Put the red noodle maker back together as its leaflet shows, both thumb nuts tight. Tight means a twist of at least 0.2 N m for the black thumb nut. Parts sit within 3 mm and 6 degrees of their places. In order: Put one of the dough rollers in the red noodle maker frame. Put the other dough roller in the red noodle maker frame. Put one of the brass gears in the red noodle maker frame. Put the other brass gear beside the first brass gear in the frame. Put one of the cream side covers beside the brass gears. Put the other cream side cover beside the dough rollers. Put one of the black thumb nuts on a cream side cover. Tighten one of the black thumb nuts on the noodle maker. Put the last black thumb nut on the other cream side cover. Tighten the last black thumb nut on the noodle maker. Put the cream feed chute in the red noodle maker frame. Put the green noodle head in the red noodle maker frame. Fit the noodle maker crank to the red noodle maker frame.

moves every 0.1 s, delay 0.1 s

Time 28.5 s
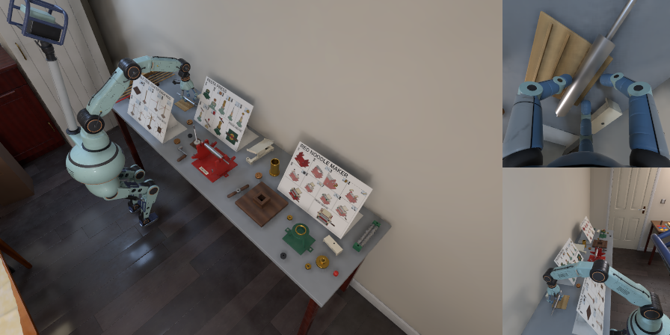C549 R385838710500600500567500574050t500467647i528516647m471516647e323746655

R500504500
R500503500i500501500
Rm500501500
hold
Rt500500499
hold
R501501499i501501501
R501500498
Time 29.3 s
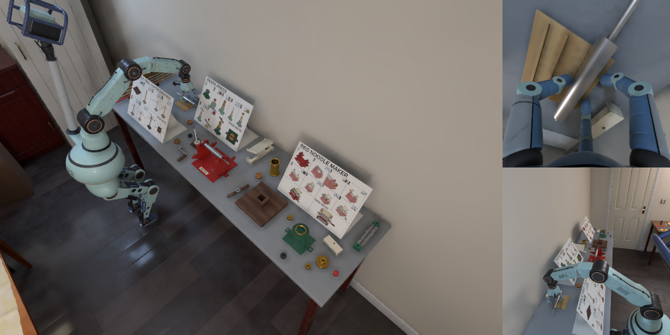C549 R385840710500600500567500574050t500467646i528516646m471516646e324747656

hold
R500500499
R500500500t500504501i494498500m505497500
Rt500510501i489494500m510494500
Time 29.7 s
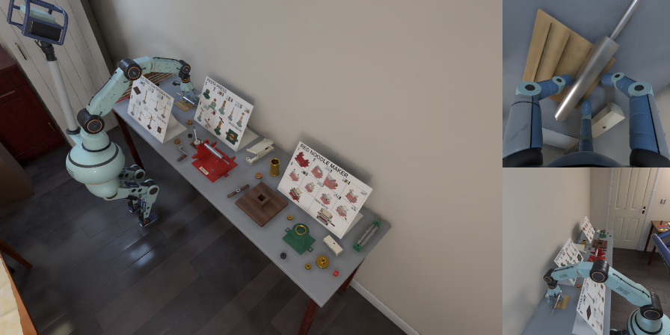C549 R385840709500600500567500574051t500467646i530517647m471517647e324746655

Rt500511501i489494500m510494500
Rt500498500i489493500m511494500
Rt500505498i495497498m504498498
Rt500514494i487492492m512493493
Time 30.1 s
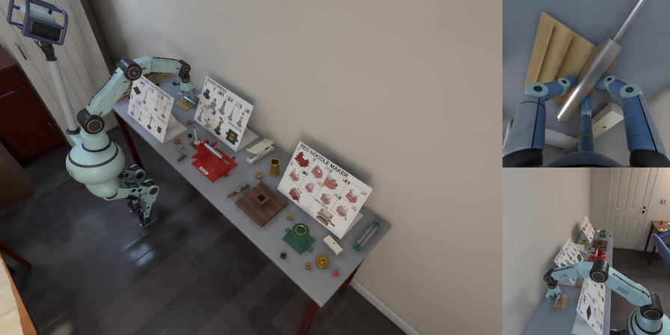C549 R385840709500600500567500574031t500471648i518511647m482511647e324746655

Rt500526489i477486484m522487485
Rt500527488i476485483m524485484
Ri481485487m519486487
Ri488487491m511487491
